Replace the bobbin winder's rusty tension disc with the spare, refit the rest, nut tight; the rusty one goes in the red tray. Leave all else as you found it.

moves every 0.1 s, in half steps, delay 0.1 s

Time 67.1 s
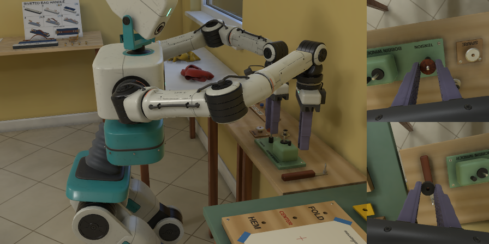C522 R580633528499600500511500599025e522582484 L568642583500600500479500598031e525572645

L498458508
L491474530
L485488552
L480496575
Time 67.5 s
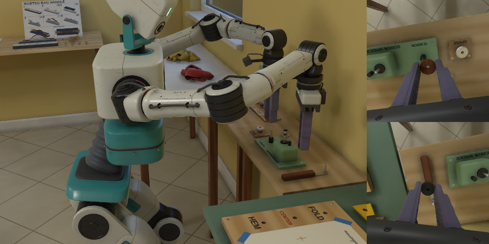C522 R580633528499600500511500599025e522582484 L566636590500600500479500598031e524568651

L474500590e483484594
L470500596e475484596
L470500599e470492594
L471500600e466498592
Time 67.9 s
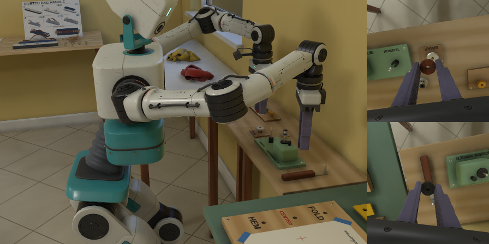C522 R580633528499600500511500599025e522582484 L560636613501600500479501598031e518566673

L471500600e461500587
L470500599e458504585
L471500598e453508581
L471500598e448510576
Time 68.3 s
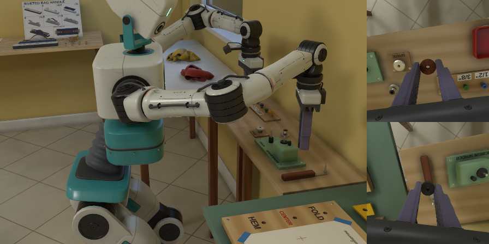C522 R580633528499600500511500599025e522582484 L554636632500600500479501598031e508566692

L470500599e444514572
L470500599e440518569
L471500598e439522563
L473504592e439524556
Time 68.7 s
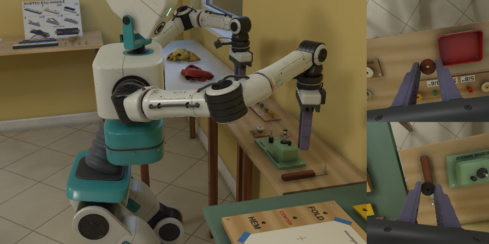C522 R580633528499600500511500599025e522582484 L547636654500600500479501598031e495571708

L476510581e445524546
L483524560
L489540538
L496542518
